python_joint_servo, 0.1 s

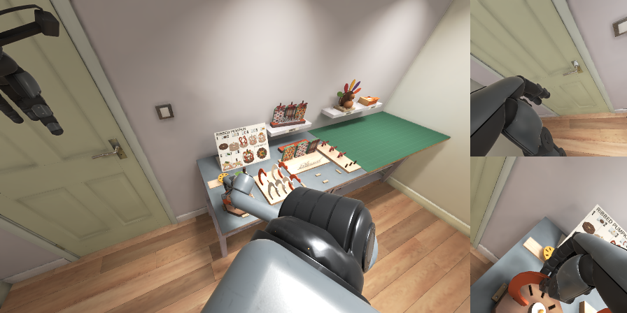R joints -26 31 0 113 2 -50 42, 420 -459 149, 8 -6 -100, 89 -46 10, 2, tips 16 38 123, 24 57 125, 6 56 125, -14 43 56. L joints 114 35 -68 65 -100 90 -125, 588 -79 661, 0 0 -100, -100 0 0, 96, tips 17 13 122, 29 -106 123, 6 -107 125, -18 -107 121. Torso joints 831. Camera 100 -68 814, 44 -62 -65, -81 -59 0
right.servo_j([-0.462, 0.538, 0.003, 1.966, 0.026, -0.873, 0.732])
right.gripper.move(0.002)
right.move_thumb(0.016, 0.038, 0.123)
right.move_index(0.024, 0.057, 0.125)
right.move_middle(0.006, 0.056, 0.125)
right.move_ring(-0.014, 0.043, 0.056)
left.servo_j([1.983, 0.603, -1.186, 1.140, -1.753, 1.571, -2.183])
left.gripper.move(0.096)
left.move_thumb(0.017, 0.013, 0.122)
left.move_index(0.029, -0.106, 0.123)
left.move_middle(0.006, -0.107, 0.125)
left.move_ring(-0.018, -0.107, 0.121)
torso.move(0.831)

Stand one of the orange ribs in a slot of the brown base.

right.servo_j([-0.464, 0.541, 0.005, 1.970, 0.032, -0.880, 0.731])
right.gripper.move(0.004)
right.move_thumb(0.016, 0.037, 0.123)
right.move_index(0.024, 0.059, 0.125)
right.move_middle(0.006, 0.058, 0.125)
right.move_ring(-0.013, 0.043, 0.056)
